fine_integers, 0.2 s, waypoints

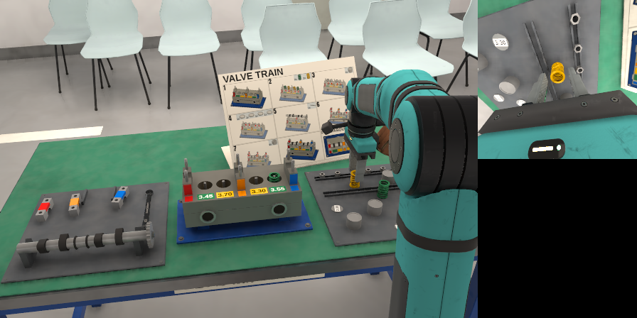R 710 -56 831, 0 0 -100, 99 10 0, 42. Camera -269 224 1500, 85 3 -53, 0 -100 -5
71024,-5605,83147,21046,23318,48,4154

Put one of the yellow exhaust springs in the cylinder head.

71027,-5606,83141,21050,23313,-63,154
